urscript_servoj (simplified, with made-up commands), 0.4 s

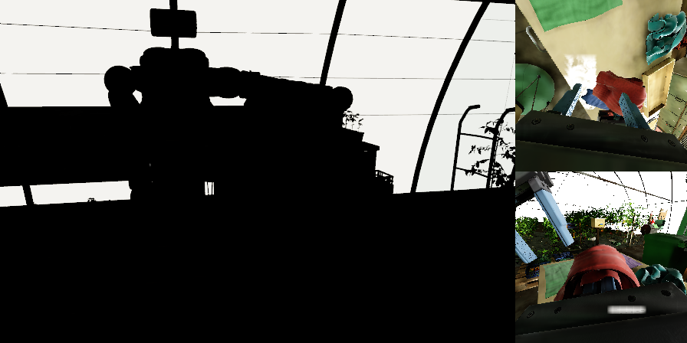R joints 1 -5 -26 118 49 -45 121, 635 183 990, 53 85 0, 82 -51 26, 4. L joints 69 71 -81 140 61 -69 -50, 564 247 1018, 36 -22 -91, 77 -49 42, 69. Torso joints 754. Base. Camera 1862 -8 1282, -95 22 -23, 22 98 1
right: servoj([0.0113, -0.0910, -0.4501, 2.0643, 0.8509, -0.7825, 2.1073])
right: rq_move(246)
left: servoj([1.2070, 1.2359, -1.4141, 2.4460, 1.0697, -1.2021, -0.8759])
left: rq_move(94)
set_torso([0.754])
set_base([0.000, 0.000, 0.0000])

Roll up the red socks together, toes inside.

right: servoj([0.0109, -0.0919, -0.4498, 2.0644, 0.8502, -0.7829, 2.1089])
right: rq_move(254)
left: servoj([1.2540, 1.2273, -1.3715, 2.4299, 1.1570, -1.2379, -0.9015])
left: rq_move(65)
set_base([0.000, 0.000, 0.0001])
